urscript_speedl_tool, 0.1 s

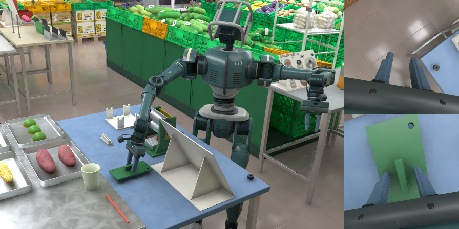R -167 964 1575, -22 96 -14, -54 0 84, 44. L 627 696 1488, -10 90 -42, -97 1 26, 31. Base. Camera 1861, 1 40 92, 100 -3 0

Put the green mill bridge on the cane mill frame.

speedl(in_tool([0.011, -0.002, 0.002, 0.00, 0.00, 0.00]), a=5) # right
rq_move(245) # right
speedl(in_tool([0.000, 0.000, 0.000, 0.00, 0.00, 0.00]), a=5) # left
rq_move(184) # left
set_base([0.000, 0.000, 0.00])
